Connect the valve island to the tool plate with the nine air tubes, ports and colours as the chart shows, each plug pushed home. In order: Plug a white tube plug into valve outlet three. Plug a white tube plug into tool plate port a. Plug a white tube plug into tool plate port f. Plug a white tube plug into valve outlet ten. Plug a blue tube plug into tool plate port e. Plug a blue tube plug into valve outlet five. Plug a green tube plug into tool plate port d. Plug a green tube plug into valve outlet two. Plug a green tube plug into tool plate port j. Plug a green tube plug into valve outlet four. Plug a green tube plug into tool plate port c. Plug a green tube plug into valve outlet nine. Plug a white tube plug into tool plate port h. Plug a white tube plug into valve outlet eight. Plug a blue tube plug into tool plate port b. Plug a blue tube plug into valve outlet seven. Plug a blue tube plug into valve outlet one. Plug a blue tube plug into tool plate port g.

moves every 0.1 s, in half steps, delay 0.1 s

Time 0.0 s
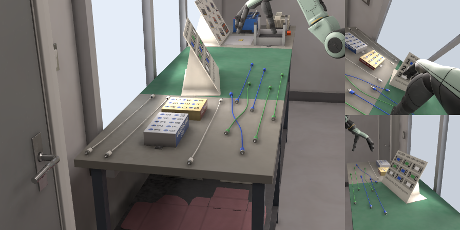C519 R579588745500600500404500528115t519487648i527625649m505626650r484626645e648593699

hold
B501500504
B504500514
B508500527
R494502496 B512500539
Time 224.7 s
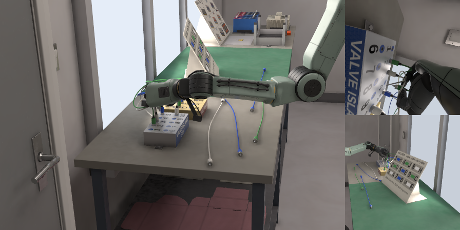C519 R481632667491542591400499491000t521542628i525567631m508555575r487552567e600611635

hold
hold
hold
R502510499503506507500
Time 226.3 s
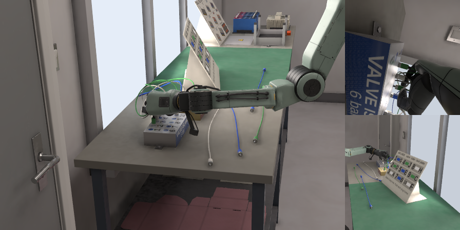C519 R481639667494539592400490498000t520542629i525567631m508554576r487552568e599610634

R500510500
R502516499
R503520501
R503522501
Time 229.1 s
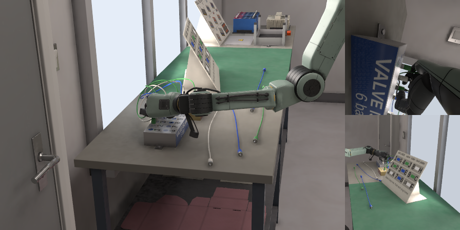C519 R481641667494539592400491498009t523536629i524577631m508552590r487548580e599610634

Rm499500502
hold
R501502502m500501500
R501498502m500501500
R500484500m500500499
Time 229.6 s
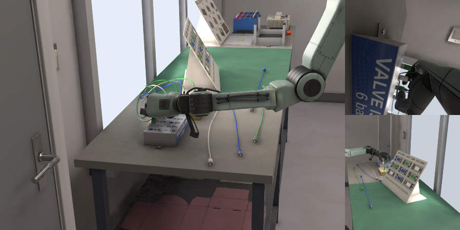C519 R482641667494539592400491498009t522537629i524576631m508553591r487548580e599610634

R500468500
R500450500
R504440498497500499500m500500499
R514448496490498498500
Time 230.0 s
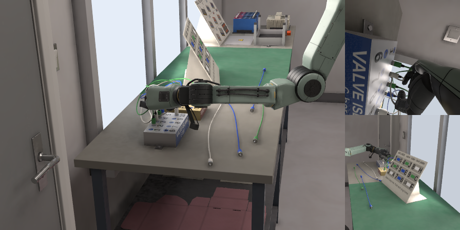C519 R482633667494539592400491498008t522537629i524576631m508552591r487548580e600610634

R524466495482496500500t500498500i500502500
R542484496471494498500t500497500i499504500
R555494494461492496500t500497500
R565500494454490495500
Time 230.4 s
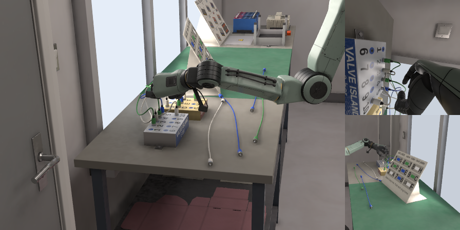C519 R489627665491555583400492495012t522535629i523579631m508553590r487548580e605613636

R571502491448488493500
R575506489448488493500
R577510490449488491500
R582516491448488489500
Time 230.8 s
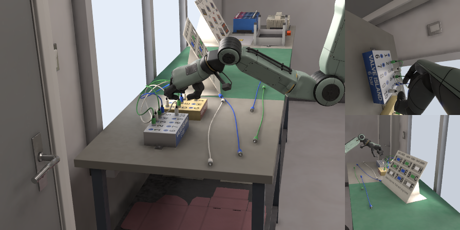C519 R505629662487582555401493487014t522533629i523580631m508552590r487548580e618617640

R587522488448488489500
R589526487448488487500
R589528487449490486500
R589528487449490484500
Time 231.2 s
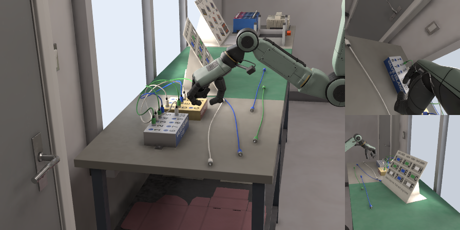C519 R524634657491598519402495479014t522533629i523580631m508552590r487548580e631619644

R590528489447488481500
R588526490445488482500
R584524492447490481500
R575522491450492479500
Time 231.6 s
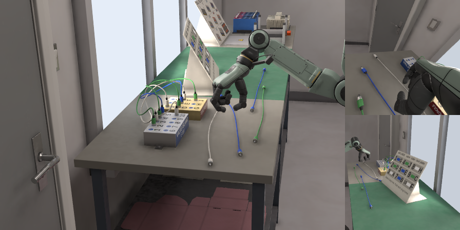C519 R544639653503598479404497471014t522533629i523580631m508552590r487548580e640619642

R559526490460492481500
R543530489472494487500
R526532485485498492500
R512530488
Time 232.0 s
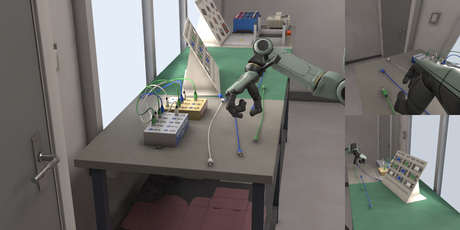C519 R557644649514588455406498467014t522533629i523580631m508552590r487548580e642619641

R504518494498500496500
hold
hold
hold
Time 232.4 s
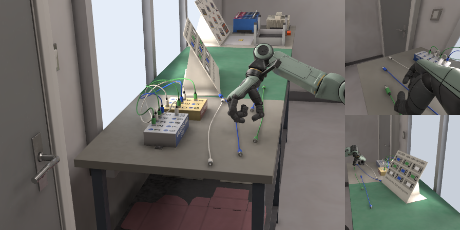C519 R558647648516587454406500467014t522533629i523580631m508552590r487548580e644619640

R506510484
R512520468500502500500
R515526462
R515528462501502502500
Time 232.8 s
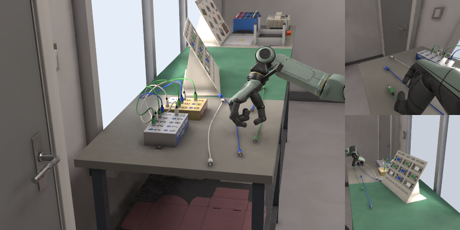C519 R559650644516587454405500468014t522533629i523580631m508552590r487548580e647619638

R511528471
R506526480500502500500
R505524487
R503520492
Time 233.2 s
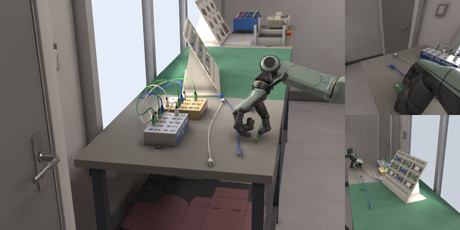C519 R561657638515587454405500469014t522533629i523580631m508552590r487548580e653618634

R502516495
R503512496
R501506497
hold
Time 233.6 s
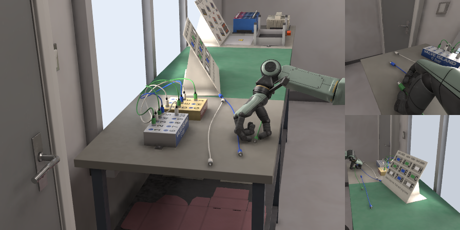C519 R562659637515587454405500469013t522534629i523580631m508552590r487548580e655618634

hold
Rt500502500i500498500
Rt500505500i501495500
hold
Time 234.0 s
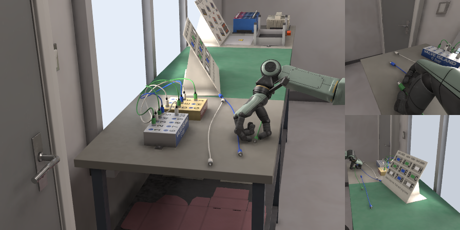C519 R562660637515587454405500469012t523534628i523579631m508552590r487548580e655618634

Ri500495500
Ri500495500
Ri500495500
Rt499499500i500498500
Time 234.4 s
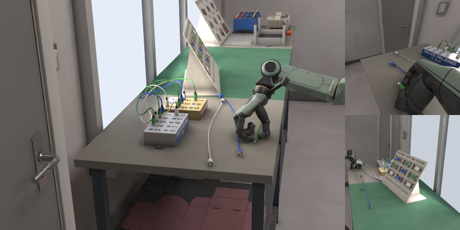C519 R562660637515587454405500469005t523538628i524573631m508552590r487548580e655618634

Rt500504498i501495497m500500498r500500498
Rt500511495i502489494m500500496r500500496
Rt501516493i503485492
R500498500t501509496i502491496m500500496r500500496
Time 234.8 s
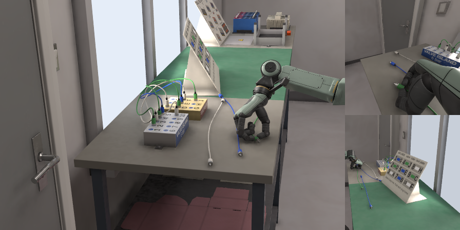C519 R562660636515587454405500469000t522541627i525568629m508552587r487548577e655618634

R500492500t502506499i501493498m500500496r500500497
R500484500t502505499i501495498r500500497
R500472500m500500496r500501497
R500466500m500500496r500501497
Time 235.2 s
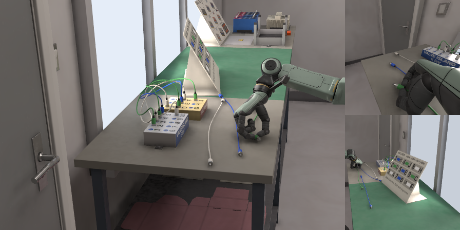C519 R562657636515587454405500469000t522542628i525568630m508552582r487548573e655618634

R500478500t501507498i501492497r500501497
Rm501500497r500501497
Rm501501497r500501497
Rt502507497r500501498
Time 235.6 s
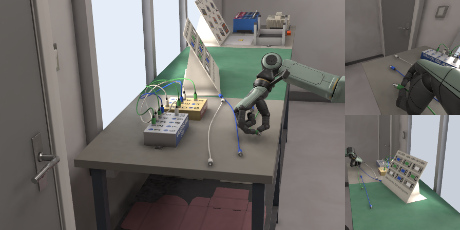C519 R562653636515587454405500469000t522541628i525568631m508553578r487550569e654618634

Rm500501498r500502499
R499498503503500501500
R498490519508494503500
R495482537515488504500
